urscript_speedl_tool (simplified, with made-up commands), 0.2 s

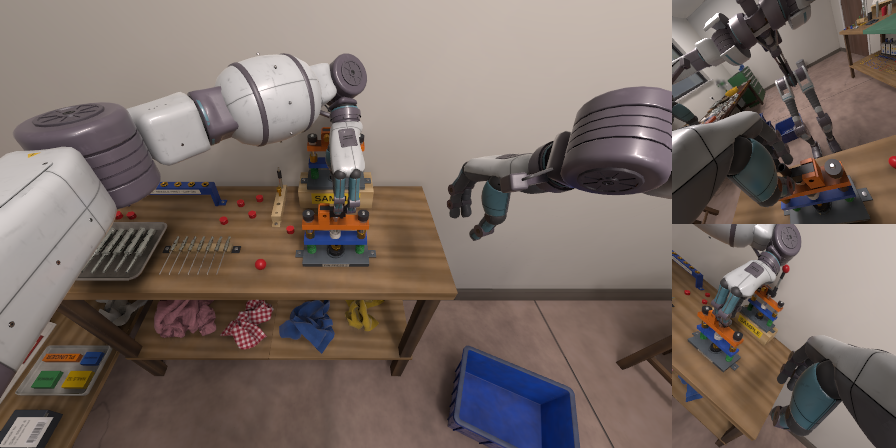R 248 374 372, 0 100 0, -17 0 98, 37, tips 21 30 153, 33 87 154, 9 87 155. L 12 429 485, -3 99 -10, -23 9 97, 18, tips 21 -37 153, 34 -77 155, 9 -75 154. Base. Head 0 46. Camera 620, 0 72 69, 100 0 0

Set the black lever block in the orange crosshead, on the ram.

right: speedl(in_tool([0.000, 0.000, 0.000, 0.00, 0.00, 0.00]), a=5)
right: rq_move(175)
right: set_thumb([0.000, 0.000, 0.000])
right: set_index([0.000, 0.000, 0.000])
right: set_middle([0.000, 0.000, 0.000])
left: speedl(in_tool([0.001, -0.003, -0.031, 0.00, 0.00, 0.00]), a=5)
left: rq_move(171)
left: set_thumb([0.000, 0.031, 0.000])
left: set_index([-0.001, -0.027, 0.001])
left: set_middle([0.000, -0.030, -0.001])
set_base([0.000, 0.000, 0.00])
set_head([0.00, 0.00])
